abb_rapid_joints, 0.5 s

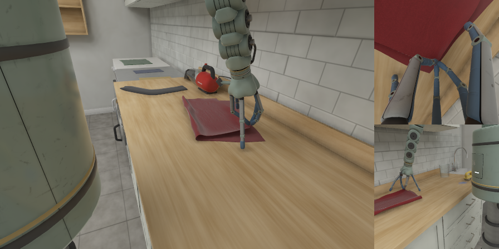R joints 25 27 4 17 -31 2 71, 573 -340 946, 31 -25 -91, 21 -92 33, 0, tips 0 -4 193, 103 -33 189, 4 6 194, -3 4 192, -119 -39 182. Torso joints 412. Camera -98 -367 1261, 82 33 -47, 39 -92 3
MoveAbsJ [25.4,27.4,3.9,17.1,-31.2,2.1,71.5], vmax, fine, tool0;
g_MoveTo 0.0;
Set_thumb [0.0,-3.9,192.8];
Set_index [102.6,-33.3,188.8];
Set_middle [4.0,5.5,193.6];
Set_ring [-3.1,4.3,192.2];
Set_little [-118.9,-38.6,181.8];
Set_torso [412.4];

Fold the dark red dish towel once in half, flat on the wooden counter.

MoveAbsJ [24.9,27.4,4.2,17.0,-31.5,2.3,71.7], vmax, fine, tool0;
g_MoveTo 17.8;
Set_thumb [0.0,17.6,182.6];
Set_index [102.5,-33.6,188.8];
Set_middle [-8.8,-11.2,183.8];
Set_ring [7.7,-11.1,183.5];
Set_little [-119.5,-39.2,181.7];
